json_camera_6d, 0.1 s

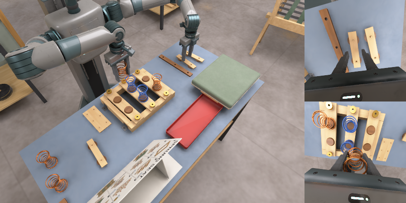R -153 -135 980, 1 58 81, -71 58 -40, 58. L 231 -299 1262, 2 58 81, 76 -54 36, 50. Base. Camera 1771, -2 -58 -82
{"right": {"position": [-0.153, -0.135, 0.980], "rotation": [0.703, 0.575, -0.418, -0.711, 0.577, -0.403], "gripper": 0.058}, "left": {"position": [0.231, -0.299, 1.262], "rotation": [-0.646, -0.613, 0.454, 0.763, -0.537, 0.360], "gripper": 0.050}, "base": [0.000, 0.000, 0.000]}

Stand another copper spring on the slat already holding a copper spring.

{"right": {"position": [-0.089, -0.183, 1.012], "rotation": [0.704, 0.572, -0.422, -0.710, 0.582, -0.397], "gripper": 0.047}, "left": {"position": [0.231, -0.299, 1.262], "rotation": [-0.646, -0.613, 0.454, 0.763, -0.537, 0.360], "gripper": 0.050}, "base": [0.000, 0.000, 0.000]}
